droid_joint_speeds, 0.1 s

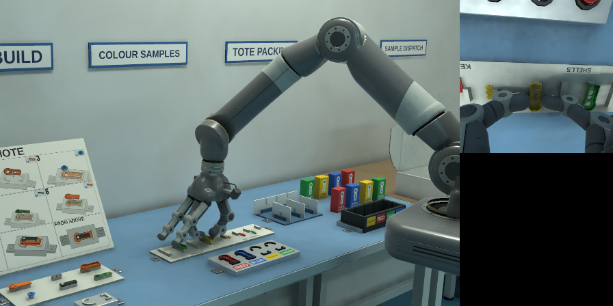R joints -8 43 8 92 -16 51 -77, 643 166 23, 1 7 -100, 19 98 7, 16, tips 0 -21 158, 30 124 157, 0 19 160, -30 123 158. Torso joints 701. Camera -378 1419 605, 59 -78 -21, -79 -61 3

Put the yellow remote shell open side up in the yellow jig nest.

[0.01, 0.01, 0.00, 0.00, 0.00, -0.01, 0.00, 0.89, 0.000, 0.000, 0.000, 0.000, 0.000, 0.000, 0.000, 0.000, 0.000, 0.000, 0.000, 0.000, 0.000]
